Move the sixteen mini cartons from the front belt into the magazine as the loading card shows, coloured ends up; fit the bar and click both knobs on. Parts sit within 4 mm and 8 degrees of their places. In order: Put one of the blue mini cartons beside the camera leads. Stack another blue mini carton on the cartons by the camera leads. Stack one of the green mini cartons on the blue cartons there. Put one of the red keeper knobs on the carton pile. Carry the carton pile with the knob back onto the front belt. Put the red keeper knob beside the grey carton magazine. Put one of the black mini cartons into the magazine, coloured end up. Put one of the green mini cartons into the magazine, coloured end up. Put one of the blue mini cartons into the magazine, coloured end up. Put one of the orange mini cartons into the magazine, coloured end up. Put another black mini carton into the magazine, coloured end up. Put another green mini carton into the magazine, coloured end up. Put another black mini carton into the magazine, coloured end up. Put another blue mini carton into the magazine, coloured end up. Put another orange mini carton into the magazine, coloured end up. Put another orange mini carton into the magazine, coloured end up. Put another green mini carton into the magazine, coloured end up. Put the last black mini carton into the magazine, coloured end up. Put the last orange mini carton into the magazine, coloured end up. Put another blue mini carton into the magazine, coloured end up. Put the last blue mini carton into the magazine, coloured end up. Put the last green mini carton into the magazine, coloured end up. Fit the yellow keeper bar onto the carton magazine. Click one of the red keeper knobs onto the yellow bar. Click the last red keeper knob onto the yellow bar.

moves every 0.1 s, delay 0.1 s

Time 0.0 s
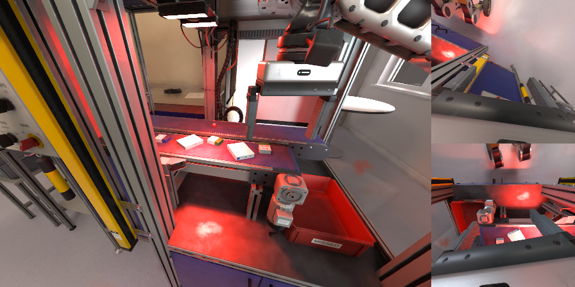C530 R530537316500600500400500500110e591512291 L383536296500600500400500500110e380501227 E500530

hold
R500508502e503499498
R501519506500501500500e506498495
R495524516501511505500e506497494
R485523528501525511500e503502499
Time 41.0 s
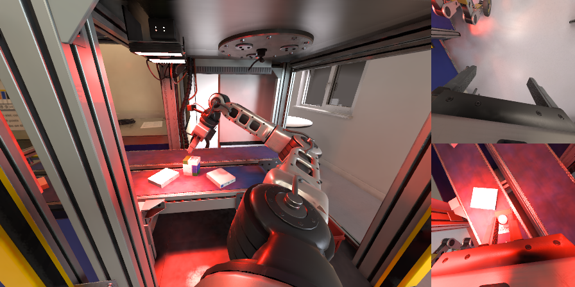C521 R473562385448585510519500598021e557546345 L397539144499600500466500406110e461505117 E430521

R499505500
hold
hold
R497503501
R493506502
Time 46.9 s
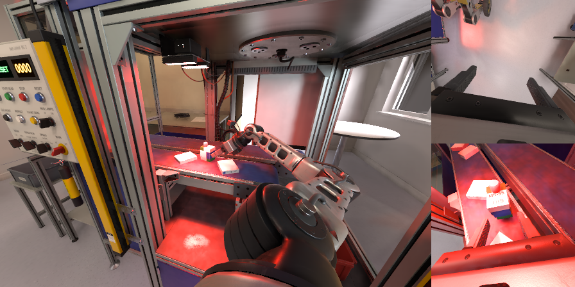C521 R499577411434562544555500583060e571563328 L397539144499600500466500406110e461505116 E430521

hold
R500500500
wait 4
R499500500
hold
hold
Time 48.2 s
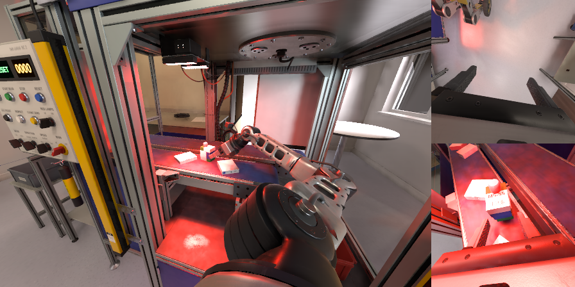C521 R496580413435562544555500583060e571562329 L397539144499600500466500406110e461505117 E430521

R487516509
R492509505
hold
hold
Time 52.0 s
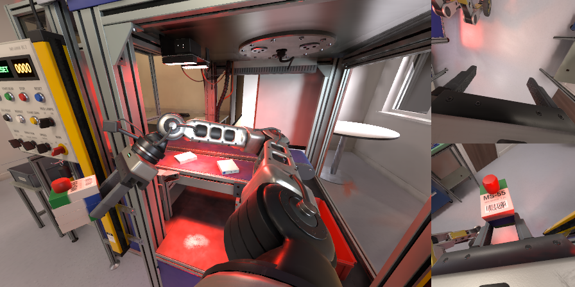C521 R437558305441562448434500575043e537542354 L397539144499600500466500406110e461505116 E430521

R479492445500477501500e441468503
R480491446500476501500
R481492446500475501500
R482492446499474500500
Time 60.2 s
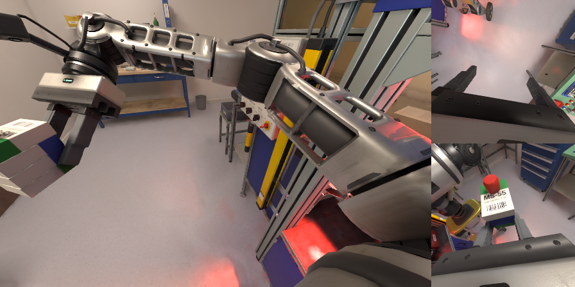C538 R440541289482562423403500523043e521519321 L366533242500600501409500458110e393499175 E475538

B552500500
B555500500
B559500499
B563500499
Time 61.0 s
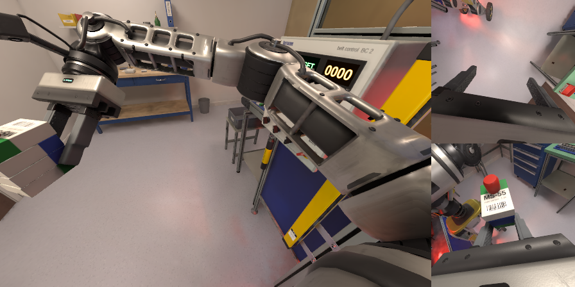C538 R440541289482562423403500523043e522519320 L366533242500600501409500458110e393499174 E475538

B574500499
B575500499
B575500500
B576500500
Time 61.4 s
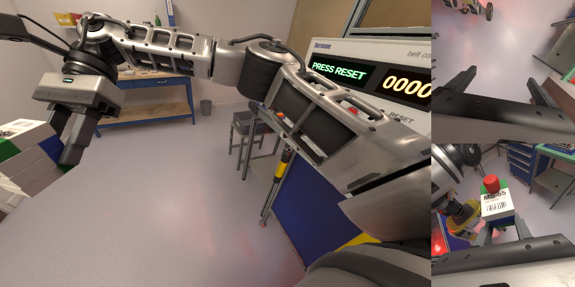C538 R440541289482562423403500523043e522519319 L366533242500600501409500458110e393499174 E475538

B577500500
B577500499
B576500499
B575500500
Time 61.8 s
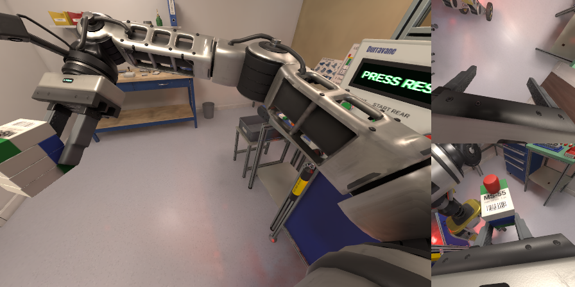C538 R440541289482562423403500523043e522519319 L366533242500600500409500458110e394499173 E475538

B573500500
B572500500
B571500499
B569500499
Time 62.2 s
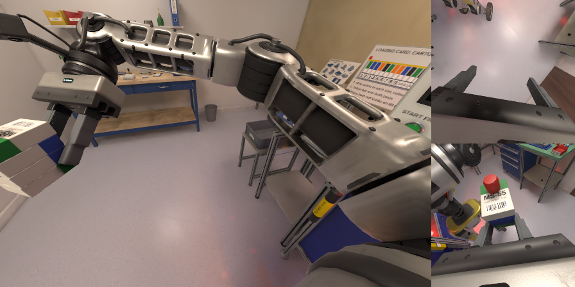C538 R440541289482562423403500523043e522519319 L366533242500600501409500458110e393499174 E475538

B566500499
B563500500
B560500500
B557500500
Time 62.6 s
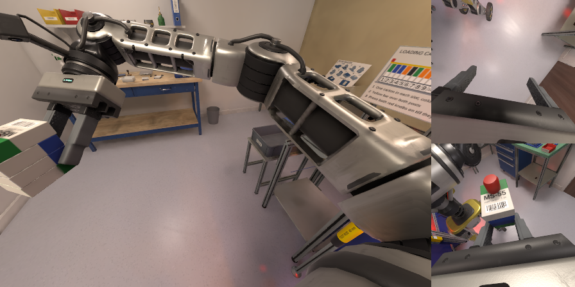C538 R440541289482562423403500523043e522519320 L366533242500600501409500458110e393499174 E475538

B553500500
B549500500
B545500500
B541500499
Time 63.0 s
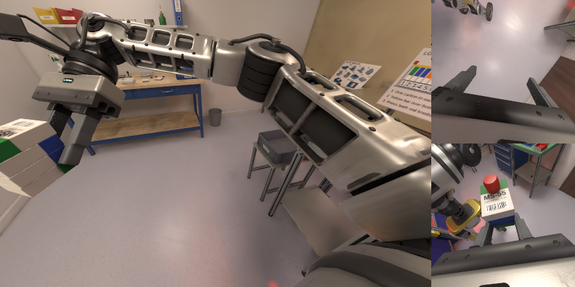C538 R440541289482562423403500523043e521519321 L366533242500600500409500458110e393499175 E475538

B537500499
B533500500
B528500500
B522500500
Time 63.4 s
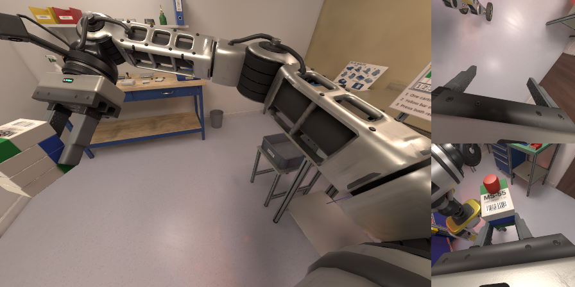C538 R440541289482562423403500523043e521519321 L366533242500600500409500458110e392499176 E475538

B517500500
B512500500
B507500500
B504500499
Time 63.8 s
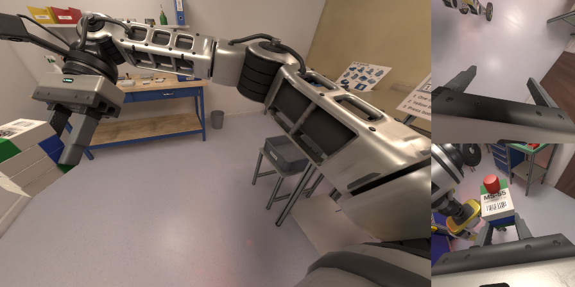C538 R440541289482562423403500523043e521519322 L366533242500600500409500458110e392499177 E475538

B505500495
B510499488
B517499479
B524499470
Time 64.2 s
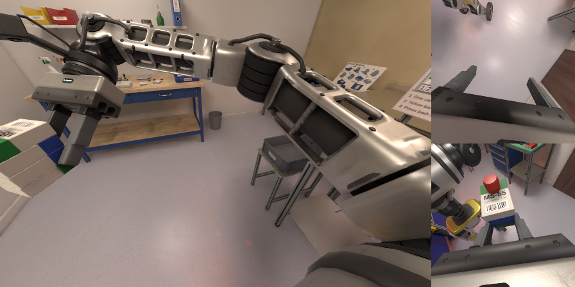C538 R440541289482562424403500523043e520519323 L366533242500600501409500458110e392499176 E475538

R500500502 B530499463
L500501502 B536499456
L500500502 B542499449
B547498443
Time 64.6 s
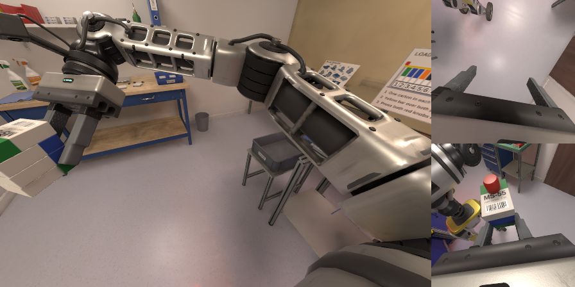C538 R440541289482562424403500523043e519519322 L366533242500600501409500458110e394499174 E475538

B551497437
R501500501 L501500501 B555496432
B559496427
B562496423
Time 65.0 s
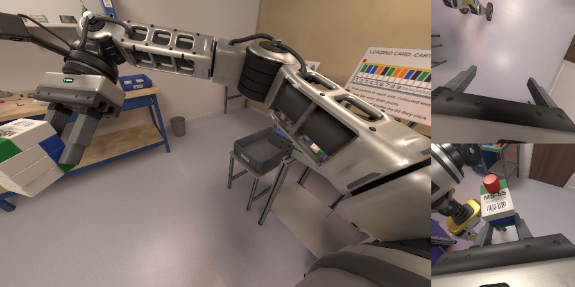C538 R440541289482562424403500523043e519519321 L366533242500600501409500458110e394498172 E475538

B565495420
R501500501 L500500501 B567495418
B568494416
B568494415
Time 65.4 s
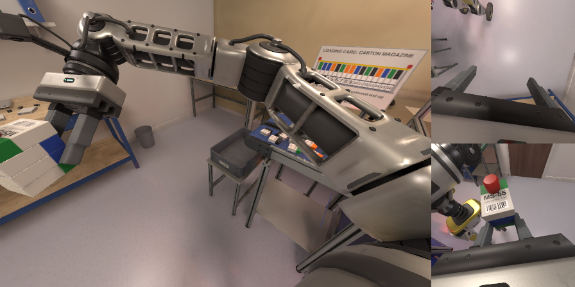C538 R440541289482562423403500523043e519519320 L366533243500600500409500458110e395498171 E475538

B568494415
B568495416
B567495417
B565496420
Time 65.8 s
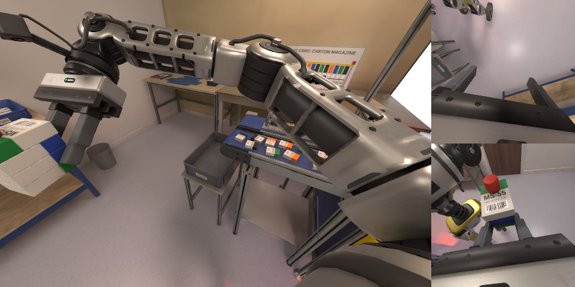C538 R440541289482562423403500523043e519519320 L366533243500600500409500458110e395498171 E475538

B562496423
B559496427
B555496431
B551497436
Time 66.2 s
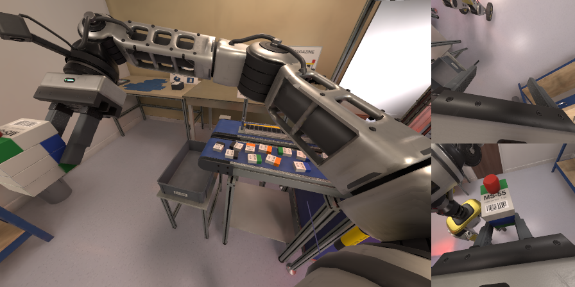C538 R440541289482562423403500523043e520519321 L366533243500600500409500458110e394498172 E475538

B546497442
L501499498 B541498449
B536499456
R500499498 B530499463
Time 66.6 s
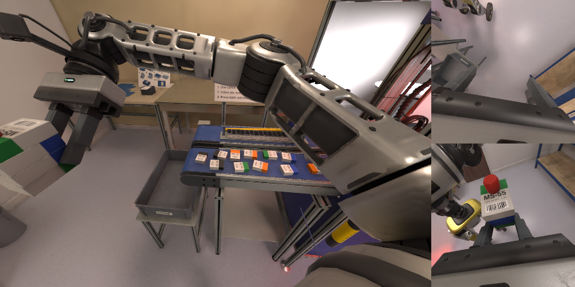C538 R440541289482562423403500523043e520519321 L366533242500600500409500458110e393498174 E475538

B524499471
L500500498 B517500478
B511500486
R499500498
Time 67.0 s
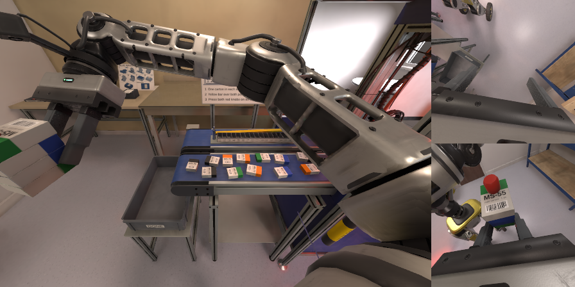C538 R440541289482562423403500523043e520519322 L366533242500600500409500458110e392498176 E475538

hold
hold
hold
hold
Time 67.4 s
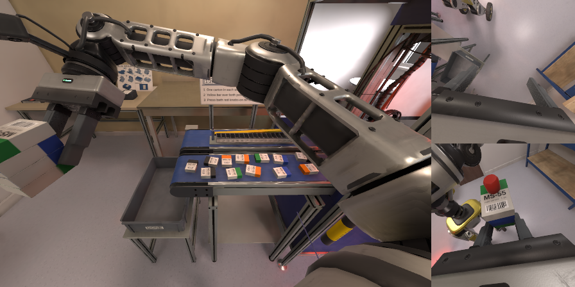C538 R440541289482562423403500523043e520519323 L366533242500600501409500458110e392499178 E475538

hold
hold
hold
R507506509500501500500
R514512519500503500500
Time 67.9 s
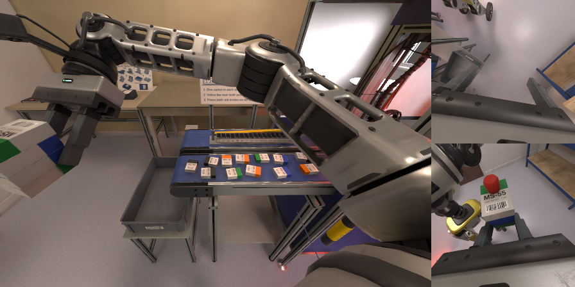C538 R440541289482562423403500523043e520519323 L366533242500600501409500458110e392499177 E475538

R518515524500504500500
R519515525500504500500
R521518528500505500500
R524521533500506500500
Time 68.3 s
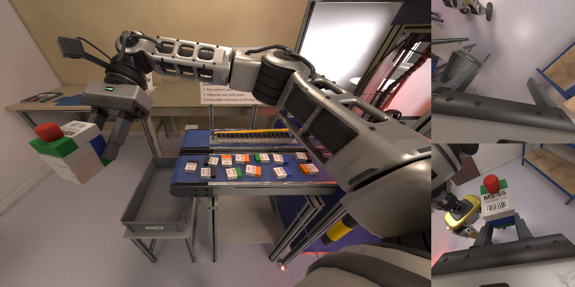C538 R448548300477562425404500528043e529522327 L366533242500600501409500458110e392499177 E475538

R526523535499507500500
R526523535500508500500e531509505
R525523534500508499500
R525523533500508499500
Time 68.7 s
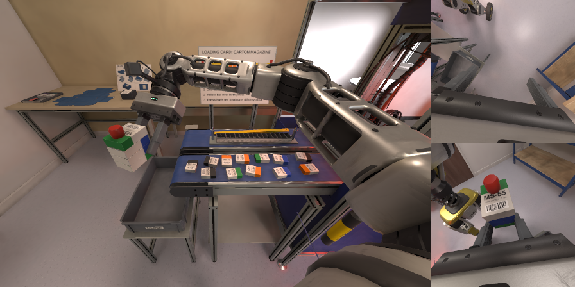C538 R458557314469562428408499539043e542528330 L366533242500600501409500458110e392499177 E475538

R525524534500509500500
R525524534500510500500
R525525534500511500500
R525525533500512500500
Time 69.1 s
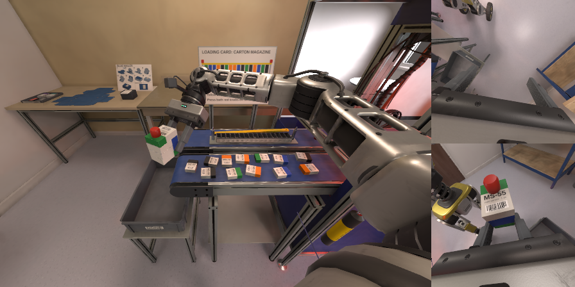C538 R469568329460561432414500551043e553533330 L366533242500600501409500458110e392499177 E475538

R525525533500513500500
R525526533500514500500e523508496
R524527533500515500500
R524527533500515500500
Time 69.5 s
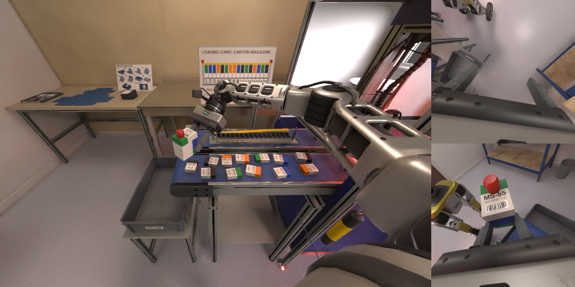C538 R480579343447561442426500567043e563538329 L366533242500600501409500458110e392499177 E475538

R524527533500516500500
R524528533501518500500
R525529532500520499500
R524530531500521500500
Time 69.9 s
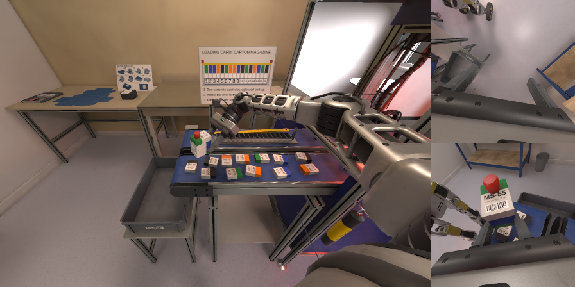C538 R490591357434562457445500584043e571543327 L366533242500600501409500458110e392499177 E475538

R520531526500518500500
R515531520500514500500
R508526511500509500500
R502518504
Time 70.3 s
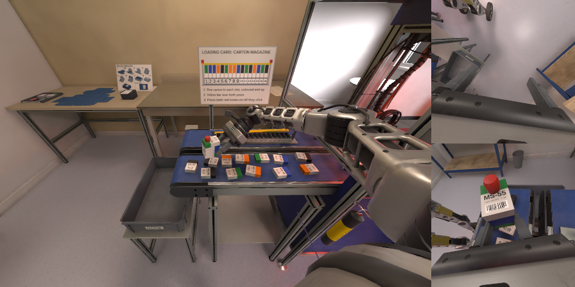C538 R498604367426561473467501594043e576548324 L366533242500600501409500458110e392499177 E475538

R500509500
hold
R500500500
hold
R500500500
R500503502
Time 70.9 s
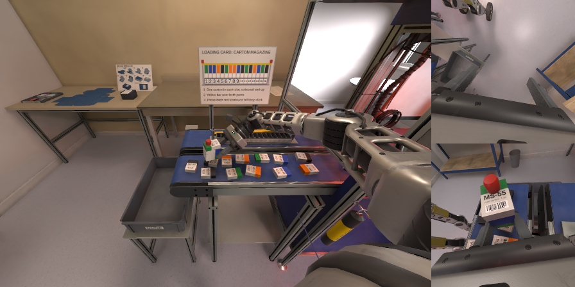C538 R498608367425562475468500595043e576551324 L366533242500600501409500458110e392499177 E475538

R500507503
R500511502
R500513501501500500500
R500512501e495503502
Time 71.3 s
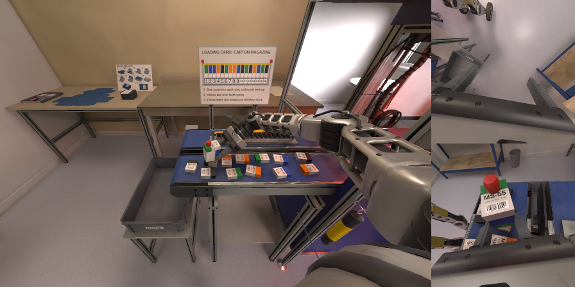C538 R498610368425561474468500595043e575552324 L366533242500600501409500458110e392499177 E475538

R500509501
R500505500
hold
hold
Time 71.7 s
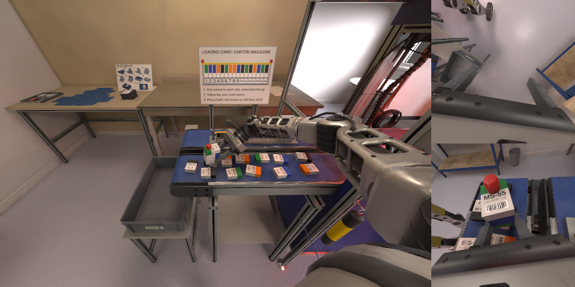C538 R498614368425562475468500595043e573553324 L366533242500600501409500458110e392499177 E475538

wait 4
R501499499
hold
hold
hold
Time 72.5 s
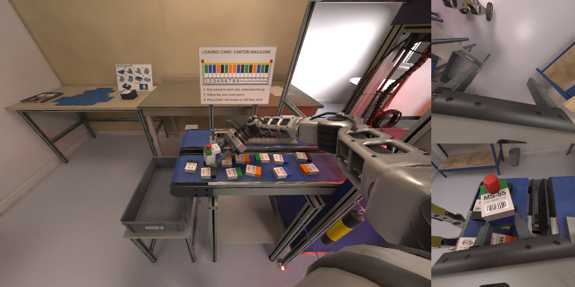C538 R498614368425562475468500595043e574553324 L366533242500600501409500458110e392499177 E475538

R499500500500500500514 L500513506507506498500e498508493
R500499500 L500526513515511495500e494522486
R505494501 L499535517522514494500e495531479
R510487503 L498537519526516495500e499534475
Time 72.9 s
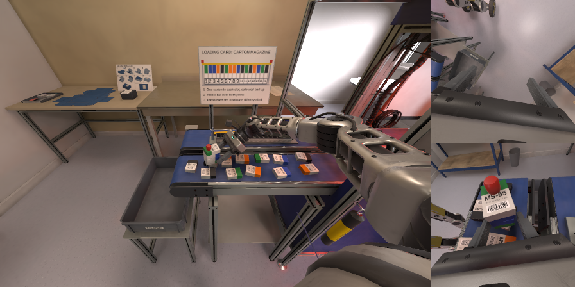C538 R498614368425562475468500595057e573553324 L366538245504599511406507465110e391503174 E475538

R515482505 L500538521529517496500e502534475
R525476509 L500543525530520499500e502531481
R535470512 L499549529529524503460
R525461503499498499500 L500553531517530509460
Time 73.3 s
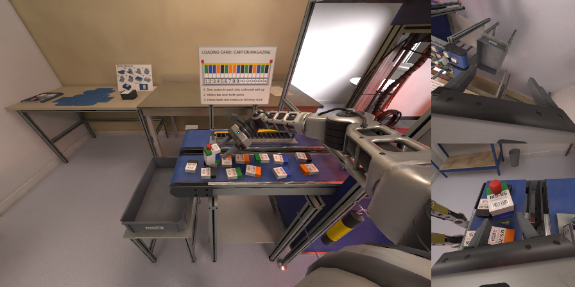C538 R505607371425562475468499595057e577549323 L366555254517587547402520497110e391517165 E475538

R505455488498495497500 L502556532500535515466
R485454475498495495500 L498558530484534520500
R474457467499498494500 L491554526474529523500
R467463461499505494500e514477492 L487540519474518521500e480549562
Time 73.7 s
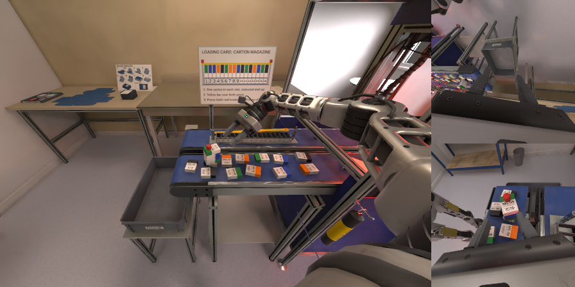C538 R509588367429564471464503593057e584541321 L366578267524588541411503545056e380532178 E475538

R462471459499512494500e514478491 L488526513480508517500
R456481459496521498500 L492513506489503510500
R450491461492529505500 L497505501495500504500
R446497461484531514500
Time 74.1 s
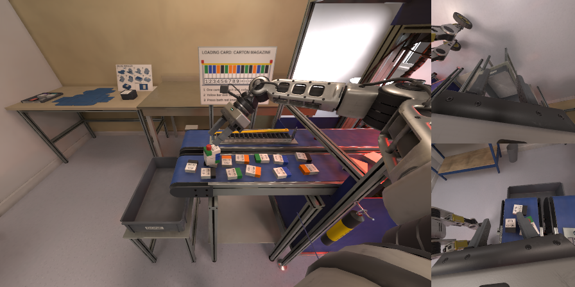C538 R493577350430569481480507598057e589533318 L362591274507599511420499560056e374547198 E475538

R446500460477529522500
R450504456470523525500
R456506450465518526500
R466509451465512522500
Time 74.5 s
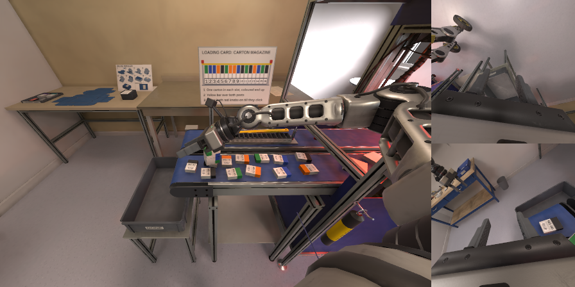C538 R471576333411545496514537592057e588536319 L362591274506599510420499560056e374548199 E475538

R475510455468508517500
R480510457469505515500
R482510452467503514500e491568483
R485511447464502514500e489568476
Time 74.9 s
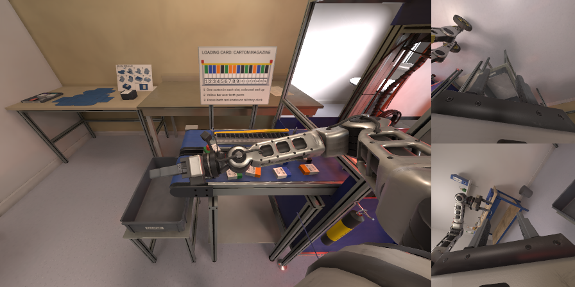C538 R459580313401516494509579561057e583556319 L362591274506599510420499560056e374548199 E475538

R488508442460502513500e489564468
R492507440457501512500e490560460
R503504446458501512500e499548457
R516500454460502513500e509533459
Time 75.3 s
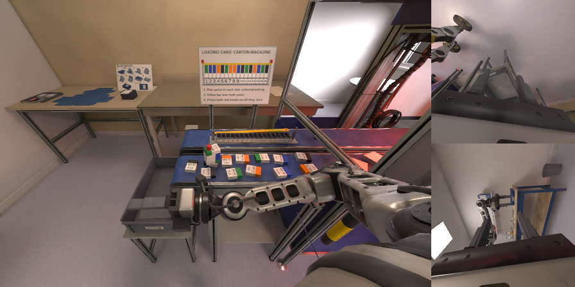C538 R453583289400493494493599508057e579582306 L362591274506599510420499560056e374548199 E475538

R523498467468503512500
R523498480479503510500
R517499491489502506500
hold
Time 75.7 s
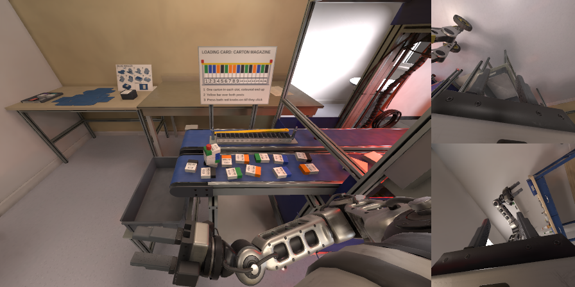C538 R461583275403476506476590464057e584591293 L362591274506599510420499560056e374548199 E475538

hold
hold
R500500500
hold
B499500496
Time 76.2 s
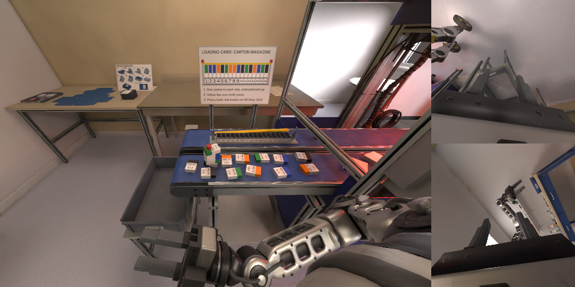C538 R463582274404474507474588461057e585591293 L362591274506599510420499560056e374548199 E475538

B498500490
B496500482
B494500474
L500500501 B493500467
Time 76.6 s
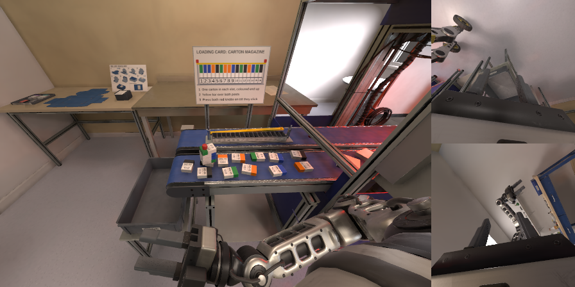C538 R463582274404474507474588461057e584590294 L362591274506599510420499560056e374548198 E475538

B491500460
L501500501500501500500 B490501453
R501500500 B488501447
B487501441
